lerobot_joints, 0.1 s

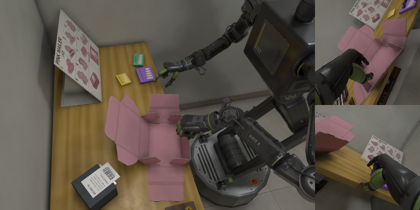R joints -20 36 -16 117 -40 -20 79, 435 -222 803, 63 20 -75, 77 -3 64, 41, tips 15 8 125, 15 85 125, 6 43 74, -10 40 66, -22 40 59. L joints 52 57 -76 129 24 -57 47, 435 138 870, 24 1 -97, -82 55 -19, 17, tips 15 -24 124, 15 -69 125, 6 -44 74, -10 -40 66, -21 -39 59. Torso joints 413. Base. Camera 688 620 1680, -17 -62 -77, -97 23 4
{"right_j1.pos": -19.6, "right_j2.pos": 35.7, "right_j3.pos": -15.6, "right_j4.pos": 117.0, "right_j5.pos": -39.7, "right_j6.pos": -20.3, "right_j7.pos": 78.7, "right_grip.pos": 43, "right_thumb_x.pos": 14.9, "right_thumb_y.pos": 8.1, "right_thumb_z.pos": 124.6, "right_index_x.pos": 15.2, "right_index_y.pos": 85.2, "right_index_z.pos": 125.4, "right_middle_x.pos": 6.4, "right_middle_y.pos": 43.5, "right_middle_z.pos": 74.3, "right_ring_x.pos": -10.4, "right_ring_y.pos": 39.8, "right_ring_z.pos": 65.7, "right_little_x.pos": -21.7, "right_little_y.pos": 39.5, "right_little_z.pos": 59.0, "left_j1.pos": 52.3, "left_j2.pos": 56.6, "left_j3.pos": -75.7, "left_j4.pos": 128.6, "left_j5.pos": 24.0, "left_j6.pos": -56.7, "left_j7.pos": 46.6, "left_grip.pos": 18, "left_thumb_x.pos": 14.6, "left_thumb_y.pos": -24.2, "left_thumb_z.pos": 124.3, "left_index_x.pos": 15.2, "left_index_y.pos": -69.1, "left_index_z.pos": 125.2, "left_middle_x.pos": 6.4, "left_middle_y.pos": -43.6, "left_middle_z.pos": 74.1, "left_ring_x.pos": -9.8, "left_ring_y.pos": -40.4, "left_ring_z.pos": 65.7, "left_little_x.pos": -21.5, "left_little_y.pos": -39.1, "left_little_z.pos": 59.3, "t1.pos": 413.2, "forward.pos": 0.0, "left.pos": 0.0, "turn_left.pos": 0.0}

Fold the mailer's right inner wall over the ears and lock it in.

{"right_j1.pos": -19.6, "right_j2.pos": 35.7, "right_j3.pos": -15.7, "right_j4.pos": 117.0, "right_j5.pos": -39.7, "right_j6.pos": -20.5, "right_j7.pos": 78.6, "right_grip.pos": 43, "right_thumb_x.pos": 14.8, "right_thumb_y.pos": 8.2, "right_thumb_z.pos": 124.6, "right_index_x.pos": 15.2, "right_index_y.pos": 84.9, "right_index_z.pos": 125.4, "right_middle_x.pos": 6.4, "right_middle_y.pos": 43.5, "right_middle_z.pos": 74.4, "right_ring_x.pos": -10.4, "right_ring_y.pos": 39.8, "right_ring_z.pos": 65.8, "right_little_x.pos": -21.4, "right_little_y.pos": 39.6, "right_little_z.pos": 59.1, "left_j1.pos": 48.0, "left_j2.pos": 56.1, "left_j3.pos": -73.5, "left_j4.pos": 131.7, "left_j5.pos": 18.1, "left_j6.pos": -63.4, "left_j7.pos": 57.0, "left_grip.pos": 18, "left_thumb_x.pos": 14.7, "left_thumb_y.pos": -24.3, "left_thumb_z.pos": 124.3, "left_index_x.pos": 14.5, "left_index_y.pos": -69.5, "left_index_z.pos": 125.0, "left_middle_x.pos": 6.4, "left_middle_y.pos": -43.6, "left_middle_z.pos": 74.2, "left_ring_x.pos": -9.8, "left_ring_y.pos": -40.4, "left_ring_z.pos": 65.7, "left_little_x.pos": -21.2, "left_little_y.pos": -39.1, "left_little_z.pos": 59.4, "t1.pos": 413.1, "forward.pos": 0.0, "left.pos": 0.0, "turn_left.pos": 0.0}
